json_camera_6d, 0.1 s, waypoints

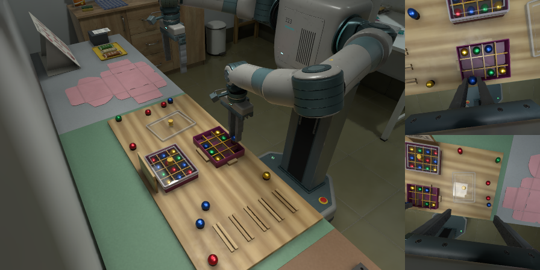R -111 -295 1174, 3 76 64, -52 -54 66, 128. L 123 3 1072, 4 77 64, -53 -53 67, 27. Base. Camera 791, -3 -77 -64
{"right": {"position": [-0.111, -0.295, 1.174], "rotation": [-0.851, 0.358, -0.385, -0.525, -0.535, 0.662], "gripper": 0.128}, "left": {"position": [0.123, 0.003, 1.072], "rotation": [-0.849, 0.364, -0.384, -0.527, -0.526, 0.667], "gripper": 0.027}, "base": [0.000, 0.000, 0.000]}

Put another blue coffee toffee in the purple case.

{"right": {"position": [-0.111, -0.295, 1.175], "rotation": [-0.851, 0.357, -0.385, -0.525, -0.535, 0.662], "gripper": 0.128}, "left": {"position": [0.108, 0.014, 1.109], "rotation": [-0.851, 0.354, -0.388, -0.525, -0.534, 0.663], "gripper": 0.022}, "base": [0.000, 0.000, 0.000]}
